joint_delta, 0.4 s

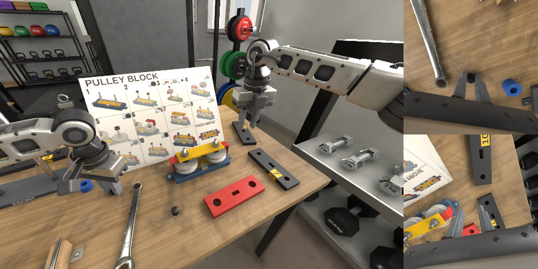R joints 100 26 -89 70 -83 98 -146, 540 -152 122, 0 0 -100, 18 -98 0, 30. L joints 82 63 -85 121 86 -90 -132, 372 246 13, 0 0 -100, 16 99 0, 17. Torso joints 230. Base. Head 0 36. Camera 128 0 379, 81 0 -58, -1 -100 0

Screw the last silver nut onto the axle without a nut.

R501492507577509497585504 L529500525501538463501483 B500500500 E500500
